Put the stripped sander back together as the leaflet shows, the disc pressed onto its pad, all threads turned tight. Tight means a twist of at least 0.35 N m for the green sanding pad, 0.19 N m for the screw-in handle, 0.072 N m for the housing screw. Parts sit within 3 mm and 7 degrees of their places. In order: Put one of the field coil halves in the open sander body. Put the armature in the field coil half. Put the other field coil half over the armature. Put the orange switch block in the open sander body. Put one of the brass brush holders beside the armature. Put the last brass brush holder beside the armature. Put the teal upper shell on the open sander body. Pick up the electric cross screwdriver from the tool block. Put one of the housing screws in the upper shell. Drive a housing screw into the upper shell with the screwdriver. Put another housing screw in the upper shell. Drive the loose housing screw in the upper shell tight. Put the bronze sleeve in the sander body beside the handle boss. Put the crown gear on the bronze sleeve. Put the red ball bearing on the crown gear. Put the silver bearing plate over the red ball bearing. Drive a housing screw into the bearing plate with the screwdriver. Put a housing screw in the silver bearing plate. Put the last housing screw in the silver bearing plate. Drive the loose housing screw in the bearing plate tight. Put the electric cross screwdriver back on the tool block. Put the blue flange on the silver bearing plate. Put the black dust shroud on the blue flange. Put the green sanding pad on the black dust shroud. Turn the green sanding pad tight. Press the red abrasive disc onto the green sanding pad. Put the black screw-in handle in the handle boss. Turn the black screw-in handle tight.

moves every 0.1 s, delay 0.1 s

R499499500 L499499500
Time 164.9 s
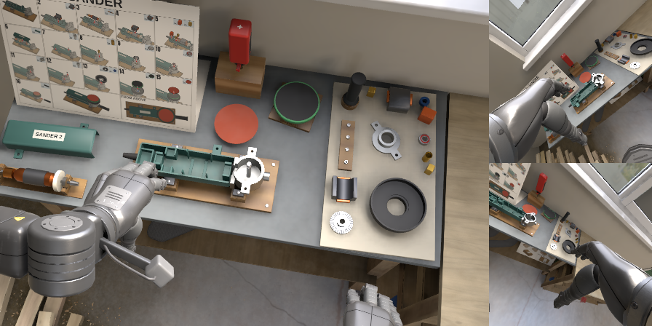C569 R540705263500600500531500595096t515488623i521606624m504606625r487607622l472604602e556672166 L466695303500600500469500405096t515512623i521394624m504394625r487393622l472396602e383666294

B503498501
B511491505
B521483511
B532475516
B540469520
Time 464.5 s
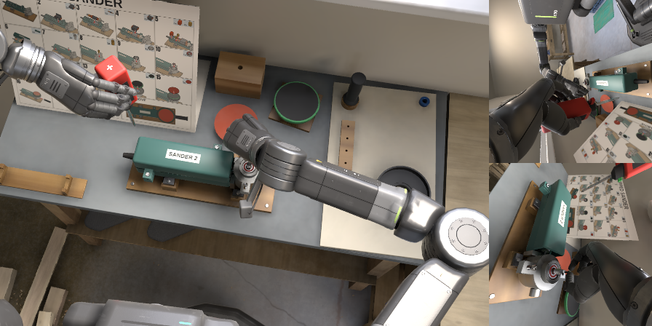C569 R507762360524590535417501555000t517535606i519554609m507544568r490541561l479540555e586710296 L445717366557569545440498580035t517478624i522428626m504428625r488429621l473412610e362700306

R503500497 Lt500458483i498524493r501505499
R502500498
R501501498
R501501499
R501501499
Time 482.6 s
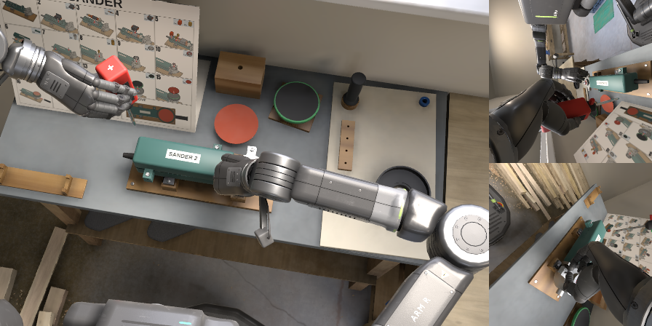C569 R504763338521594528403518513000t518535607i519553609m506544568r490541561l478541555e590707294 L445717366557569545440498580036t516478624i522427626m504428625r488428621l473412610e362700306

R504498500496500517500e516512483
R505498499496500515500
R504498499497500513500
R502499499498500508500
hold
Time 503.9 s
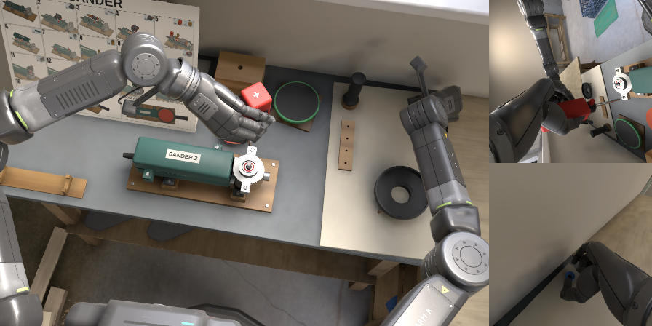C569 R608780398487587548597500525020t517523607i517571608m506544574r490540566l479539559e590725290 L505722356561570537451496587036t515479624i521428625m504428625r488428621l472414610e397695328

hold
hold
L498502499500500498500
L498505499499500496500
L498506499
L499503499
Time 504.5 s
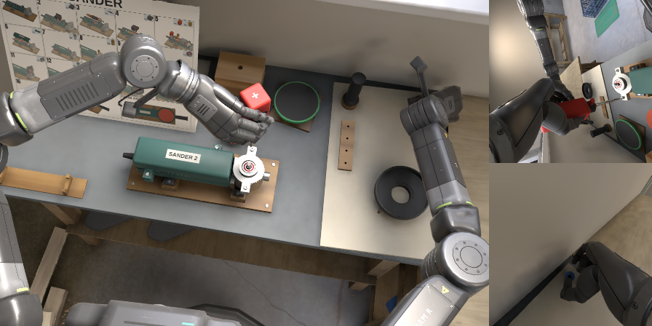C569 R608780398487587548597500525020t517523607i517571608m506544574r490540566l479539559e591725290 L505723356563568537451498587036t515479624i521428625m504428625r488429621l473415610e396697328

L499501499
hold
Lt504458483l499496499
hold
hold
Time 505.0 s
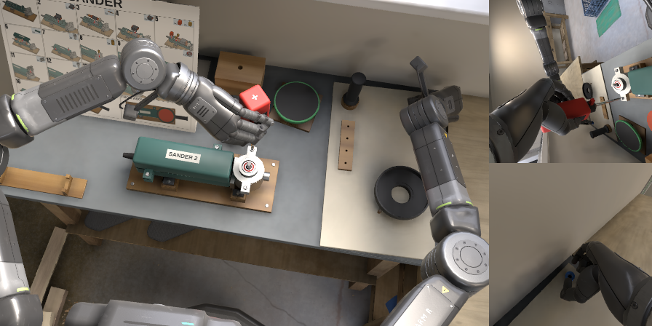C569 R608780398487587548597500525020t517523607i517571608m506544574r490540566l479539559e591725290 L505724356564568537451499587036t515479624i521428625m504428625r488429621l473415610e396698328

hold
hold
L498499499
L497499500
L497500500
L498501499
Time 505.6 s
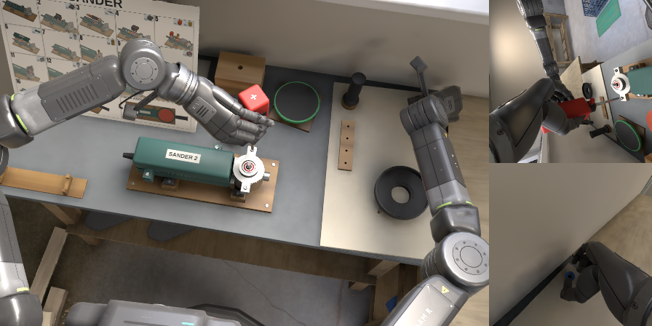C569 R608780398487587548597500525020t517523607i517571608m506544574r490540566l479539559e591725290 L504725357564568537451499587036t516479624i521428625m504428625r488429621l472411609e396698328

L499502499
L499503499
L499503499
L498505498
L499506499
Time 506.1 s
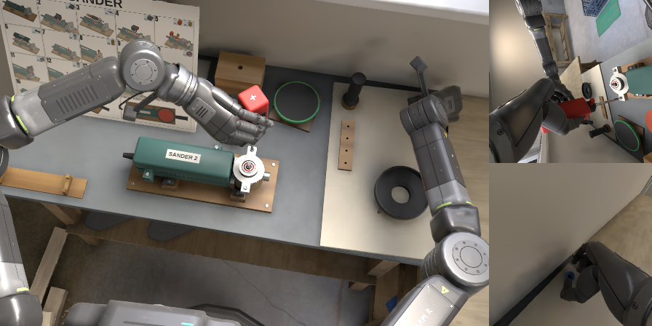C569 R608780398487587548597500525020t517523607i517571608m506544574r490540566l479539559e590725290 L504726357564568537451499587036t516479624i521428625m503428625r488429621l472411609e396699328

L499507500
hold
hold
hold
Lt506458483m501512496l500501500
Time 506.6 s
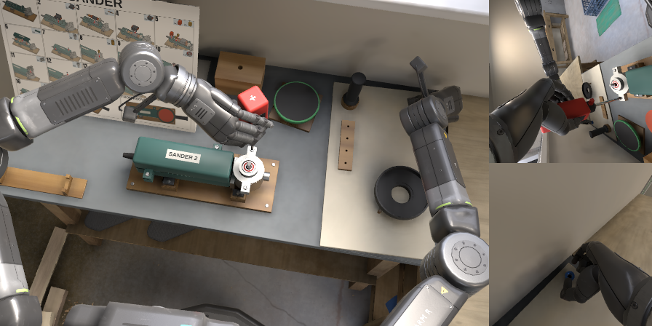C569 R608780398487587548597500525020t517523607i517571608m506544574r490540566l479539559e590726290 L504726357564567537451499587036t515479624i521428625m503428625r488429621l472411609e395700328

hold
hold
L499507499
hold
hold
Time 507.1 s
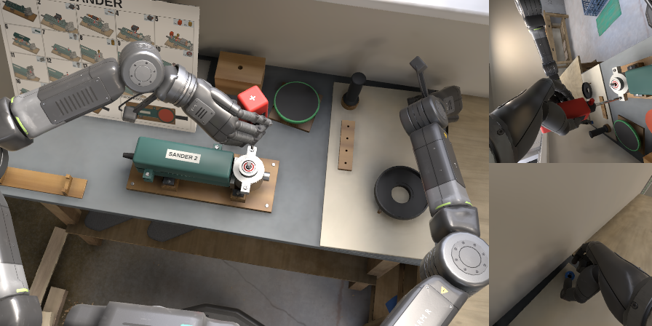C569 R608780398487587548597500525020t517523607i517571608m506544574r490540566l479539559e590726290 L504726357564567537451499587036t515479624i521428625m503428625r488429621l473416611e395700328

hold
hold
hold
hold
hold
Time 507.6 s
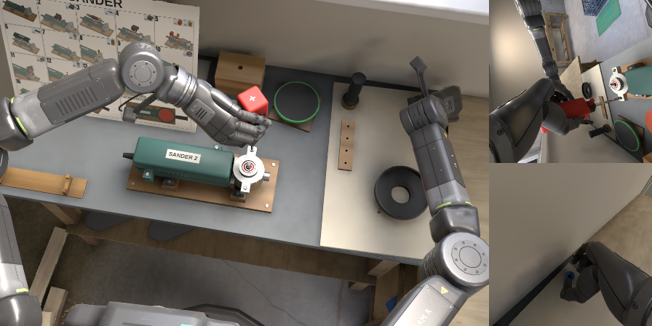C569 R608780398487587548597500525020t517523607i517571608m506544574r490540566l479539559e590726290 L504726357564567537451499587036t515479624i521428625m503428625r488429621l473416611e395700328

hold
hold
L499507499
hold
hold
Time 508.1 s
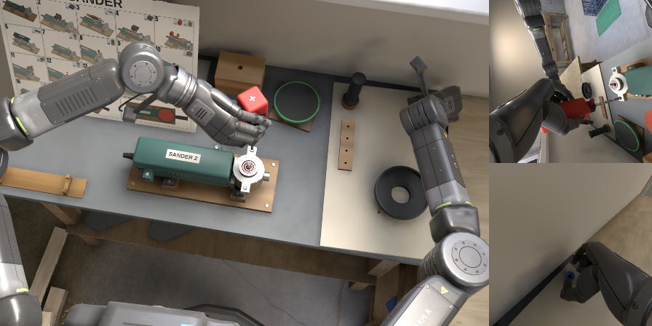C569 R608780398487587548597500525020t517523607i517571608m506544574r490540566l479539559e590726290 L504726357564567537451499587036t515479624i521428625m503428625r488429621l473416611e395700328

hold
L500507500
hold
hold
Lt507458482
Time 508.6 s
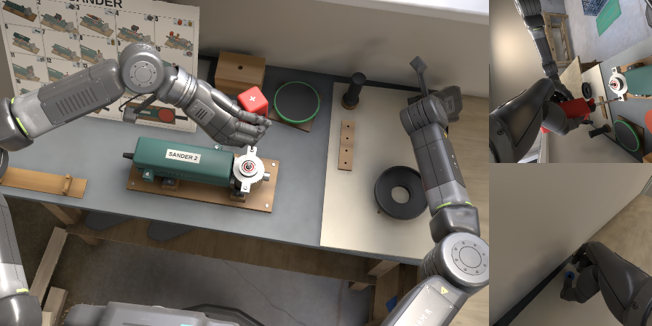C569 R608780398487587548597500525020t517523607i517571608m506544574r490540566l479539559e590726290 L504727357564567537451499587036t515479624i521428625m503428625r488429621l473416611e395700328

hold
hold
hold
hold
hold
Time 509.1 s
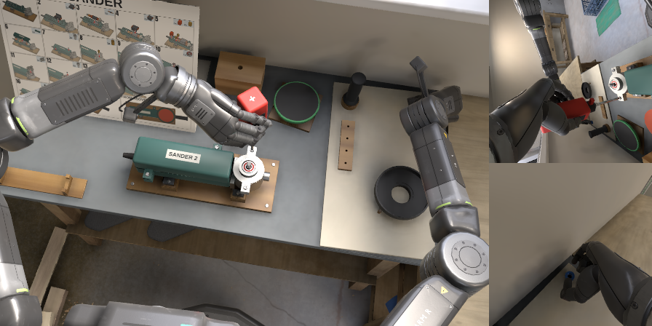C569 R608780398487587548597500525020t517523607i517571608m506544574r490540566l479539559e590726290 L504727357564567537451499587035t516479624i521428625m503428625r488429621l473415610e395700328

hold
hold
hold
hold
hold
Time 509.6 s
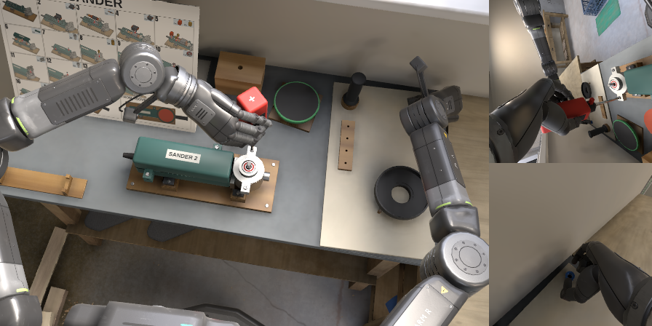C569 R608780398487587548597500525020t517523607i517571608m506544574r490540566l479539559e590726290 L504727357564567538451498587035t517478624i521427625m503428625r488429621l473415610e395700328

L499506498t504459483i500525492r500506498
hold
hold
hold
Lt500461484i499527492m501513495l500497499
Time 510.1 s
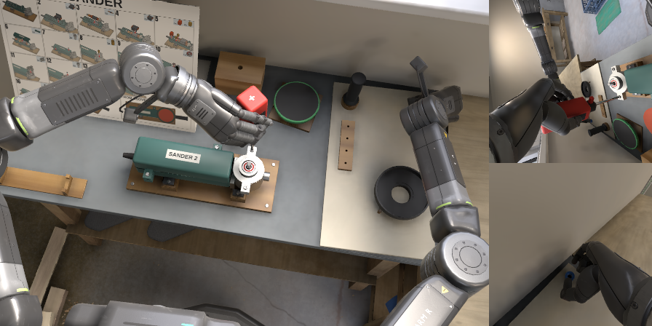C569 R608780398487587548597500525020t517523607i517571608m506544574r490540566l479539559e590726290 L504727357563567539449498586035t520477623i521426626m503428626r488430621l473415610e395699328

hold
hold
L499504497498501500500e502499501
L500501497498499500500e500498500
L500499497499499500500t499461485m501514495e500498500
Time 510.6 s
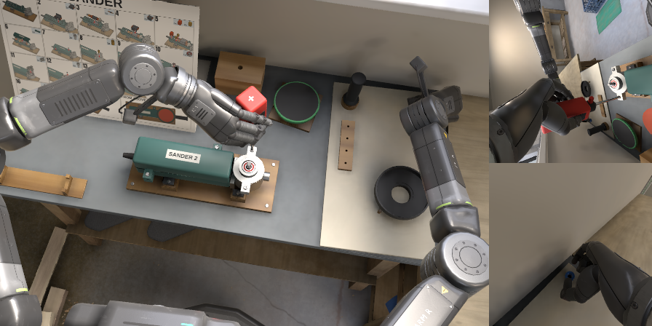C569 R608780398487587548597500525020t517523607i517571608m506544574r490540566l479539559e590726290 L504727357562567539448498585035t519477623i521426626m503428626r488429621l473414610e395699328

L500496497499498500500
L500494496499498499500
L500491497500497499500
L500489497500497499500t498460484i499526492
L500486497500497499500
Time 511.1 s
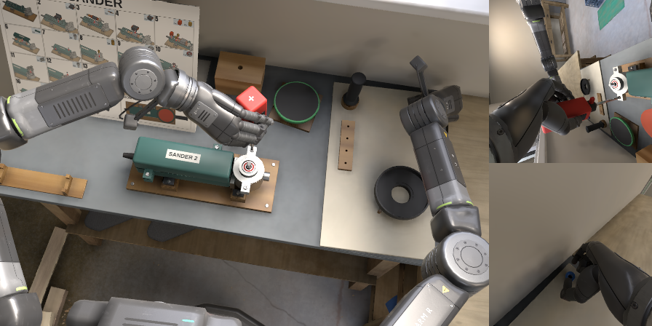C569 R608780399487587548597500525020t517523607i517571608m506544574r490540566l479539559e591726290 L504726357559568543443498582035t518478624i522427626m504428626r488430621l473414610e394696327

L498487497
L498485501500498499500
L497483507500493499500
L495484513500488500500
L493491518500485500500e497482494
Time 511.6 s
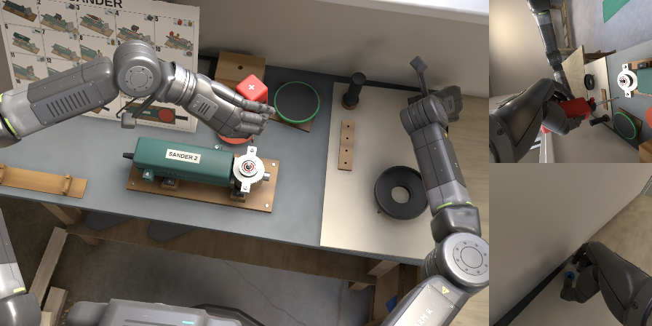C569 R608780398487587548597500525020t517523607i517571608m506544574r490540566l479539559e591726290 L504718359556568548436499577035t517478624i522427626m504428625r488429621l473414610e393692326

L493502521500483500500e498485495
L492508522500481501500
L493509522500481501500
L494509525501481500500
L494509529501482500500
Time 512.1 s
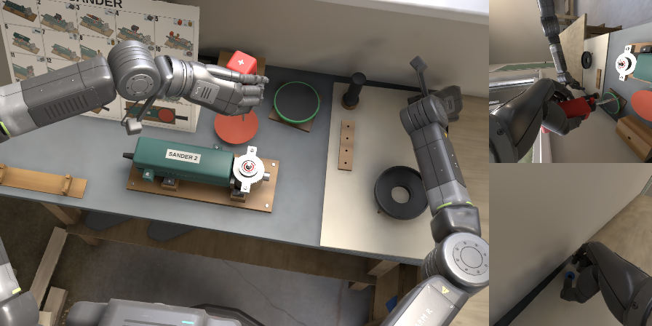C569 R608780398487587548597500525020t517523607i517571608m506544574r490540566l479539559e591726290 L500721371537569562415498553035t517478624i522427626m504428625r488429621l473414610e392684323

L495509535501482500500e517483500
L497509540500482500500
L500506545501486500500
L502504548501490500500
L504501547501494500500t499459483i499525492r501505499e527521514
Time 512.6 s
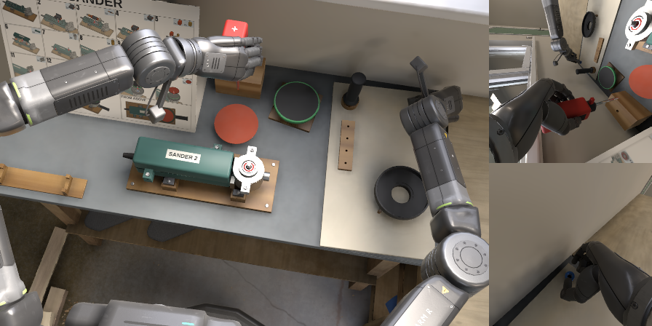C569 R608780398487587548597500525020t517523607i517571608m506544574r490540566l479539559e591726290 L499726393517568571403498526035t517478624i522427626m504428625r488429621l473413610e401678324

L504500541e527522513
L503503525
L501506510
L499504501
L499500499
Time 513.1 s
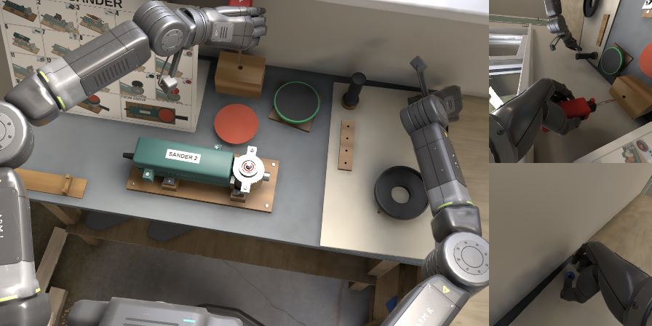C569 R608780398487587548597500525020t517523607i517571608m506544574r490540566l479539559e591726290 L500729408515568572403498522035t516478624i522428626m504428626r488428621l473413610e411688330

hold
hold
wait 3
L497501497
L497504496501500499500
L497505496
